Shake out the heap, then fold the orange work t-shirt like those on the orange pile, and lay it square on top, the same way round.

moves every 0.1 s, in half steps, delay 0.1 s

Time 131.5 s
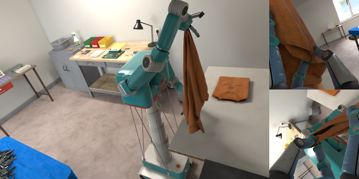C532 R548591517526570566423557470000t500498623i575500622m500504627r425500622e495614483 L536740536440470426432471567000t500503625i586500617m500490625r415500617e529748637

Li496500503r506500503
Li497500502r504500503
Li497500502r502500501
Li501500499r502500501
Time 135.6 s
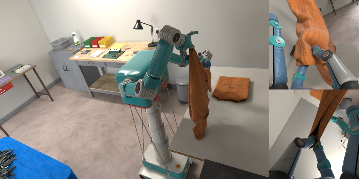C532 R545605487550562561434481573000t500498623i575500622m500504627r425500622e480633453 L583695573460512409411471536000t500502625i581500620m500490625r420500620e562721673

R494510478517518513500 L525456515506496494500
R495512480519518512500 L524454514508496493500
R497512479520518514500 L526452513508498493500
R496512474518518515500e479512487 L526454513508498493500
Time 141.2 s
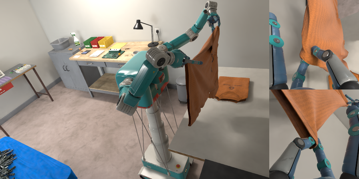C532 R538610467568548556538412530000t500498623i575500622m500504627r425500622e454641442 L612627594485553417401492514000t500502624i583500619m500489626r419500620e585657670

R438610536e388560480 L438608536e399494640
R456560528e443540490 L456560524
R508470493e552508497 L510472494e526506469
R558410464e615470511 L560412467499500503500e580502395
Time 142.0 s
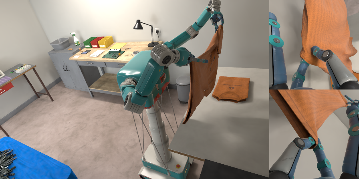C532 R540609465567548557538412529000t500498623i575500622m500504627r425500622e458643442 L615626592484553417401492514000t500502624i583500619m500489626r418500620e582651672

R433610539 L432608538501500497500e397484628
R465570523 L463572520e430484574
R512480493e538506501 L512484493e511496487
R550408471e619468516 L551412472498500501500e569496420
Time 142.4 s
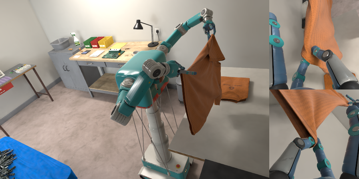C532 R529625471568548556538412529000t500498623i575500622m500504627r425500622e448653438 L604643598485554417401493513000t500502625i583500619m500489626r418500620e572650686

R567388463 L567388463499500503500e578476387
R541428478 L538428478
R483516510 L482514508e483504526
R442588532 L443584533e437516597
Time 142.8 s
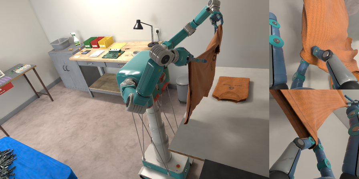C532 R541609465567548557538412529000t500498623i575500622m500504627r425500622e462646442 L615626592484553417401492514000t500502625i583500619m500489626r418500620e580647675

R438602536 L436600537
R476536514 L476538514
R519460489 L519462489
R530450485 L529450483
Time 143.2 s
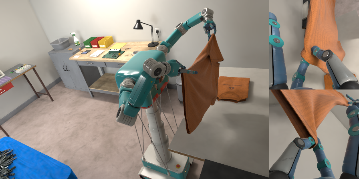C532 R531622470568547556537412529000t500498623i575500622m500504627r425500622e454653439 L606639597485553416401493513000t500502625i583500619m500489626r418500619e573649684

R513478495 L512478493
L493492504
hold
hold
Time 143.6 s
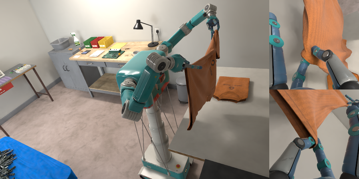C532 R534617469567548556538412529000t500498623i575500622m500504627r425500622e457651439 L609634596485553417401492513000t500502625i583500619m500489626r418500619e575648681

hold
R503500498 L503500498
R500498500 L500498500
R500498500 L501498502
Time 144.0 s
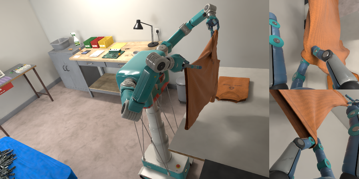C532 R535618468567548556538412529000t500498623i575500622m500504627r425500622e457651439 L610635595485553417401492513000t500502625i583500619m500489626r418500619e576648681

hold
hold
hold
hold
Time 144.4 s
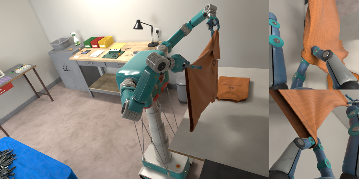C532 R536618468567548556538412529000t500498623i575500622m500504627r425500622e457651439 L610635595485553417401492513000t500502625i583500619m500489626r417500619e576648681

hold
hold
B493500500
B480500500
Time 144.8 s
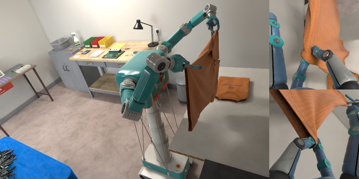C532 R536618468567548556538412529000t500498623i575500622m500504627r425500622e456651440 L610635595485553417401492513000t500502625i583500619m500489626r417500619e575648681

B467500500
B456500500
B446500500
B442500500
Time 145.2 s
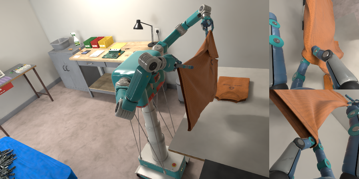C532 R521618477568548556538412529000t500498623i575500622m500504627r425500622e440651449 L596635604485553417401492513000t500502625i583500619m500489626r417500619e559648691

B441500500
Rm500451452 B445500500
B454500500
B466500500
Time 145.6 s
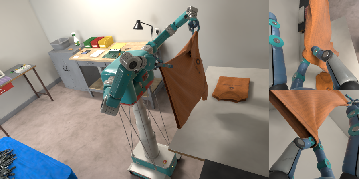C532 R500617489568548556538412529000t500498623i575500622m500504627r425500622e421651461 L575635616485553417401493513000t500502625i583500619m500489626r417500619e540648702

B478500500
hold
hold
hold
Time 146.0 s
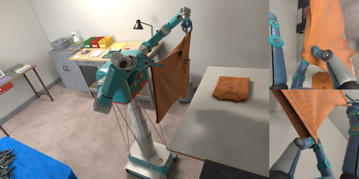C532 R494617493568548556538412529000t500498623i575500622m500504627r425500622e416651464 L568635620485553417401493513000t500502625i583500619m500489626r417500619e535648705

hold
hold
B500500500
L500498500
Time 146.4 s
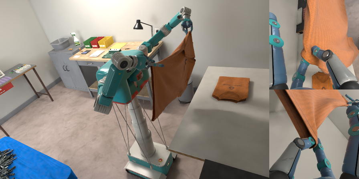C532 R494618493568548556538412529000t500498623i575500622m500504627r425500622e416651464 L569635620485553417401492513000t500502625i583500619m500489626r417500619e535648705

hold
hold
hold
hold
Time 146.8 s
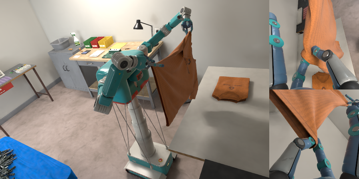C532 R494618493568548556538412529000t500498623i575500622m500504627r425500622e416651464 L569635620485553417401492513000t500502625i583500619m500489626r417500619e535649705

hold
hold
hold
hold
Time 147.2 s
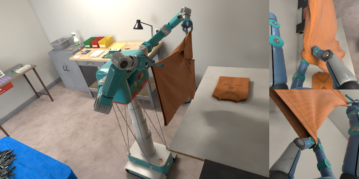C532 R494618493568548556538412529000t500498623i575500622m500504627r425500622e416651464 L569635620485553417401492513000t500502625i583500619m500489626r417500619e535649705

hold
hold
hold
hold
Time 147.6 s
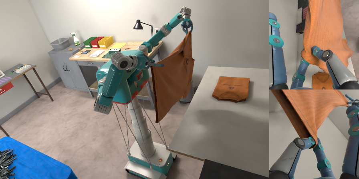C532 R494618493568548556538412529000t500498623i575500622m500504627r425500622e416651464 L569635620485553417401492513000t500502625i583500619m500489626r417500619e535649705

hold
hold
hold
hold
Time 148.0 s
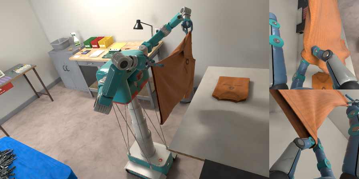C532 R494618493568548556538412529000t500498623i575500622m500504627r425500622e416651464 L569635620485553417401492513000t500502625i583500619m500489626r417500619e535649705

hold
hold
hold
hold
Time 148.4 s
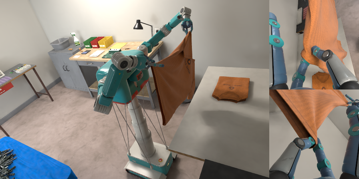C532 R494618493568548556538412529000t500498623i575500622m500504627r425500622e416651464 L569635620485553417401492513000t500502625i583500619m500489626r417500619e535649705

hold
hold
hold
hold
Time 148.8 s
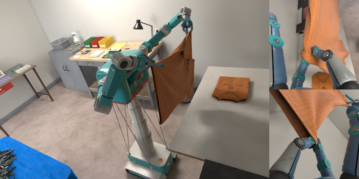C532 R494618493568548556538412529000t500498623i575500622m500504627r425500622e416651464 L569635620485553417401492513000t500502625i583500619m500489626r417500619e535649705

hold
hold
hold
R485498514 L485498514
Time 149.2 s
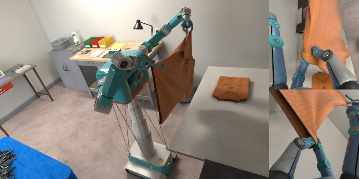C532 R494618493568548556538412529000t500498623i575500622m500504627r425500622e416651464 L569635620485553417401492513000t500502625i583500619m500489626r417500619e535649705

R471500526 L470498524
R463500531 L463500531
R462500529 L463500531
R465504527 L466504529
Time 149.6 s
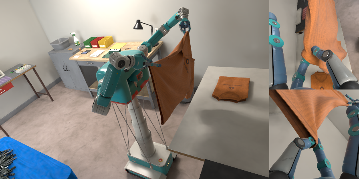C532 R489618498568548556538412529000t500498623i575500622m500504627r425500622e410652463 L563636625485553417401492513000t500502625i583500619m500489626r417500619e528647713

R471506526 L471506526
R473508525 L473508525
R474510522 L474510522
R479510519 L477510520
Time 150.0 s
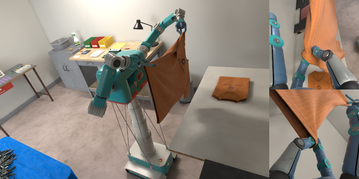C532 R483620503568548556538412529000t500498623i575500622m500504627r425500622e405654462 L557638630485553416401492513000t500502625i583500619m500489626r417500619e518643719

R481510516 L482512517
R489512513 L489514513
R493514509 L493514509502500499500
R497516506498502501500 L497516506
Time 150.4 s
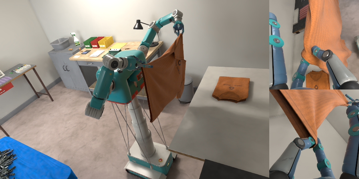C532 R480623506568548556538412529000t500498623i575500622m500504627r425500622e402656462 L554641633485553416401492513000t500502625i583500619m500489626r417500619e511639722

R500520504e481506499 L500522504502498499500
R500526504497504502500 L500528504503498501500
R499534503498504504500 L500534504504498500500
R499540503498504504500 L500542504503496498500
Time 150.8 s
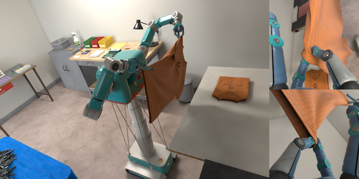C532 R480629507568550554540413530000t500498623i575500622m500504627r425500622e398657462 L554647634486554417401492512000t500502625i583500619m500489626r417500619e508637723

R500546504 L500546504503496498500
R500550504497504502500 L500552504
R500556504497504502500 L502558503503498501500
R500564504498504504500 L500564504504498500500
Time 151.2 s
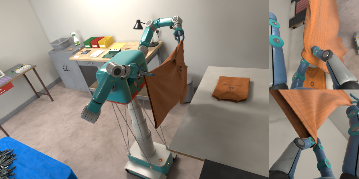C532 R480638508569551551542414530000t500498623i575500622m500504627r425500622e394661462 L555656635488556418401493510000t500502625i583500619m500489626r417500619e505636723

R499568503498504504500 L499570503504498500500
R499572503497504502500 L499574503503496498500
R499576503497504502500e465530504 L499578503
R499582503e465530507 L500582504502498499500e504506502
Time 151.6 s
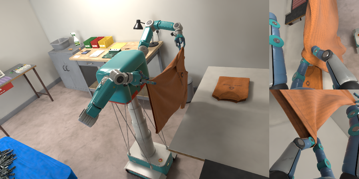C532 R481656508569554548545416530000t500498623i575500622m500504627r425500622e386669463 L555674635490558419401493507000t500502624i583500619m500489626r417500619e505636723

R499582503499504503500e469532507 L499584503504498500500e514514501
R499586503498504504500e469536507 L499588503504496500500
R500588500497504502500 L498590501
R500582500497504502500 L499584503503498501500
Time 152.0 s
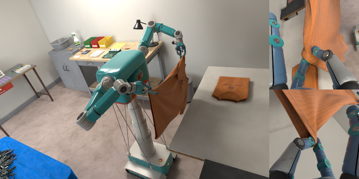C532 R481673509570556546547417530000t500498623i575500622m500504627r425500622e381674464 L555691636491560420400493506000t500502624i583500619m500489626r417500619e508638723

R498574501 L498576501504498500500
R498558501499502503500 L498560501
R498530501 L498530501
R498506501
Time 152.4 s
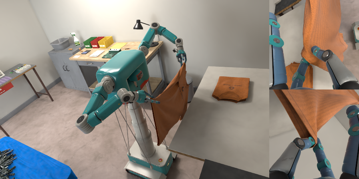C532 R481690509570557543549418530000t500498623i575500622m500504627r425500622e377682466 L555709636492561421400493505000t500502624i583500619m500489626r417500619e513644723

hold
L498498501
hold
hold
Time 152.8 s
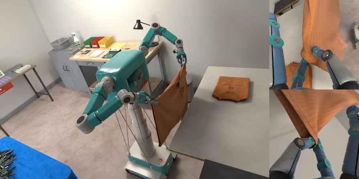C532 R481690509570557543549418530000t500498623i575500622m500504627r425500622e377682466 L555709636492561421400493504000t500502624i583500619m500489626r417500619e513644723

R497496502
R494496501
R494496501
hold
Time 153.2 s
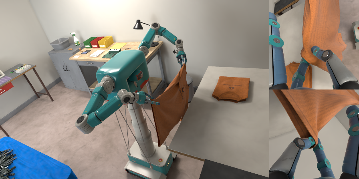C532 R480690509570557543549418530000t500498623i575500622m500504627r425500622e377681466 L555709636492561422400493504000t500502624i583500619m500489626r417500619e513644723

hold
hold
R500500500 L501498502
R500510500e501520502 L501508502e499514503
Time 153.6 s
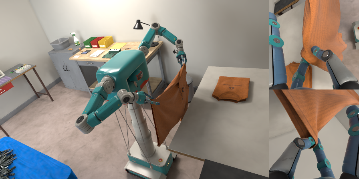C532 R480690509570557543549418530000t500498623i575500622m500504627r425500622e377681466 L555709636492561422400493504000t500502624i583500619m500489626r417500619e513644723

R498524501e503542501 L498526501e498530501
R498538501e503556501 L499538498e500542500
R500548500e501560502 L498550501e502546499
R500552500e499558503 L500550500e503546501
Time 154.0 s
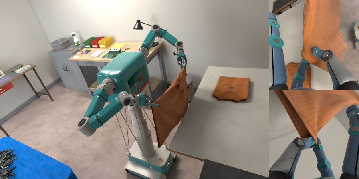C532 R480697509570557543549418530000t500498623i575500622m500504627r425500622e377692467 L555717636492561422400493504000t500502624i583500619m500489626r417500619e514653723

R498544501e501552502 L500542500e500544500
R498540501e501550502 L500540500e500544500
R498538501e501548502 L498538501e498542501
R500540500e501548502 L498540501e498542501
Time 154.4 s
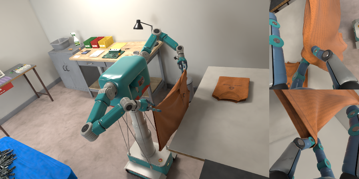C532 R480708509570557543549418530000t500498623i575500622m500504627r425500622e378703467 L555727636492561421400493504000t500502624i583500619m500489626r417500619e514662723

R499536498e501548502 L498536501e498540501
R497526499e503542498 L498526501e496536500
R498512501e503526498 L498512501e494522501
L499502503
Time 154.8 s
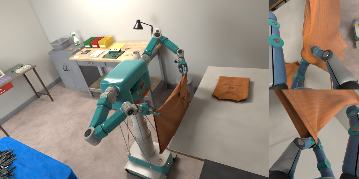C532 R480715509569557543549418530000t500498623i575500622m500504627r425500622e379712466 L555734636492561421400493504000t500502624i583500619m500489626r417500619e513670723

hold
hold
hold
hold
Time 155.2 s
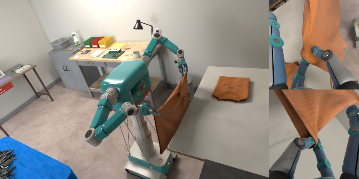C532 R480715509570557543549418530000t500498623i575500622m500504627r425500622e379712466 L555734636492561421400493504000t500502624i583500619m500489626r417500619e513669723

E500505
E500526
E500558
E500587
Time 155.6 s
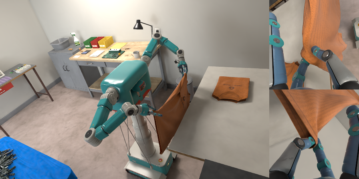C532 R480715509570557543549418530000t500498623i575500622m500504627r425500622e379712466 L555734636492561421400493504000t500502624i583500619m500489626r417500619e513669723

E500601
E500594
E500566
hold
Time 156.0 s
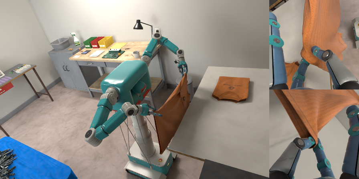C532 R480715509570557543549418530000t500498623i575500622m500504627r425500622e379712466 L555734636492561421400493504000t500502624i583500619m500489626r417500619e513669723

hold
hold
hold
hold
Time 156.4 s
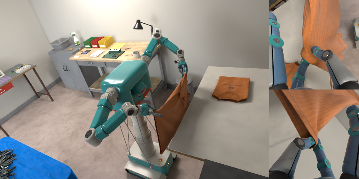C532 R480715509570557543549418530000t500498623i575500622m500504627r425500622e379712466 L555734636492561421400493504000t500502624i583500619m500489626r417500619e513669723

hold
R510506494499502498500 L509506495502492503500
R522514487499506498500 L521514488504486507500
R528516484500506500500 L525518483502486508500
R528518484500506500500 L526518485502484508500
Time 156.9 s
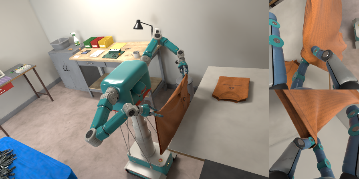C532 R483717507571557542549418529000t500498623i575500622m500504627r425500622e380713466 L557736635495562422400490499000t500502624i583500619m500489626r417500619e515671722

R526518485500506500500 L524516486503484510500
R526516485500506500500 L524514486503484510500
R528516484500506500500 L523516484502484508500
R528518484500506500500 L524518486502484508500
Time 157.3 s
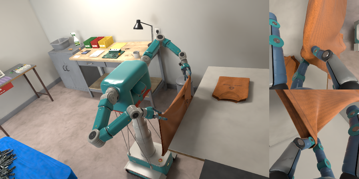C532 R490722503572557538551418527000t500498623i575500622m500504627r425500622e386716466 L564741631500564423402483486000t500502624i583500619m500489626r417500619e521675719

R525518483500506500500 L524516486502484508500
R526518485500506500500 L524516486503486510500
R526516485499506498500 L522518487503486510500
R524514486499506498500 L522516487504486507500
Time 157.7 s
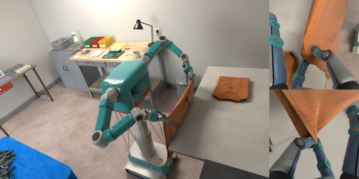C532 R496726500574557535552418525000t500498623i575500622m500504627r425500622e390719466 L570745627504566425406477475000t500502624i583500619m500489626r417500619e526679717

R514508492 L514508492502490503500
L503500498
hold
hold
